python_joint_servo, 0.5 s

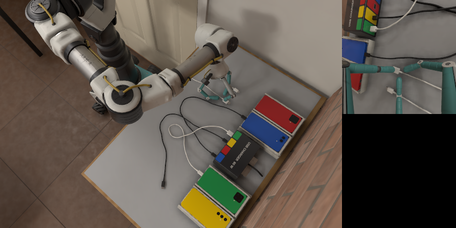R joints 95 22 -94 94 -120 91 102, 628 -42 -5, 41 -23 -88, -77 43 -47, 25, tips 0 -19 167, 16 10 167, -16 10 167. Torso joints 263. Camera 718 -478 955, -24 28 -93, 85 52 -6
arm.servo_j([1.655, 0.385, -1.645, 1.642, -2.087, 1.588, 1.781])
arm.gripper.move(0.025)
arm.move_thumb(0.000, -0.019, 0.167)
arm.move_index(0.016, 0.010, 0.167)
arm.move_middle(-0.016, 0.010, 0.167)
torso.move(0.263)

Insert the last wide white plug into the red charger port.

arm.servo_j([1.649, 0.434, -1.658, 1.687, -2.107, 1.492, 1.633])
arm.move_index(0.017, 0.010, 0.168)
arm.move_middle(-0.016, 0.010, 0.168)
